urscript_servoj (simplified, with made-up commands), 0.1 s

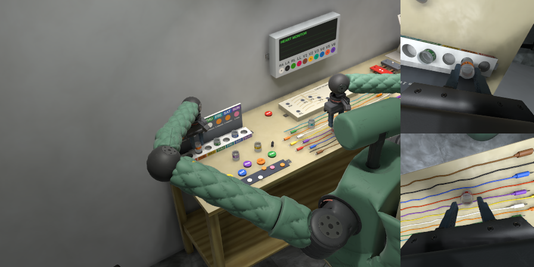R joints 136 91 -122 141 100 -99 66, 443 -429 66, 0 0 -100, 27 96 0, 45. L joints 116 28 -118 92 113 -76 40, 835 87 71, -1 0 -100, 26 96 0, 31. Torso joints 443. Base. Camera -366 1003 1279, 63 -49 -61, -68 -72 -12
right: servoj([2.3657, 1.5965, -2.1271, 2.4618, 1.7414, -1.7325, 1.1540])
right: rq_move(150)
left: servoj([2.0254, 0.4914, -2.0531, 1.5995, 1.9713, -1.3243, 0.6925])
left: rq_move(183)
set_torso([0.443])
set_base([0.000, 0.000, 0.0000])

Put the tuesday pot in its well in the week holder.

right: servoj([2.3544, 1.6004, -2.1319, 2.4638, 1.7274, -1.7241, 1.1511])
left: servoj([2.0215, 0.4907, -2.0536, 1.6001, 1.9680, -1.3210, 0.6942])
left: rq_move(194)
set_base([0.000, 0.000, 0.0001])
